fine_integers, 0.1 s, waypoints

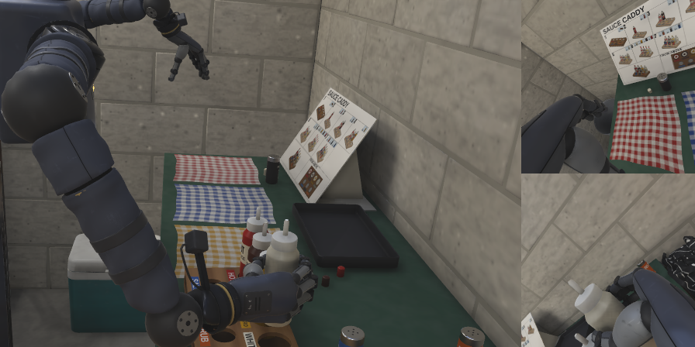R 375 -539 185, 56 83 -7, 83 -55 7, 40, tips 14 15 124, 22 71 125, 4 70 125, -13 71 122, -28 69 109. L 431 375 303, 0 0 -100, -94 -34 0, 96, tips 15 12 123, 21 -106 124, 4 -106 125, -13 -107 122, -28 -104 102. Base. Camera 33 -1267 605, 35 88 -33, 94 -34 9
37457,-53874,18482,-16816,-9666,-16273,4022,1426,1524,12417,2170,7051,12509,413,7040,12549,-1306,7117,12170,-2816,6858,10924,43055,37466,30253,25685,-18059,40,9600,1512,1199,12309,2107,-10566,12423,401,-10620,12530,-1250,-10689,12155,-2811,-10440,10220,0,0,0

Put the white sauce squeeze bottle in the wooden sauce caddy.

37479,-53837,17021,-16843,-9668,-16251,2600,1440,4551,11639,2127,5583,12112,401,6135,12220,-1177,6824,12067,-2734,6507,10851,43028,37449,30237,25683,-18030,29,9600,1512,1199,12309,2107,-10566,12423,401,-10620,12530,-1250,-10689,12155,-2811,-10440,10220,-1,-1,12
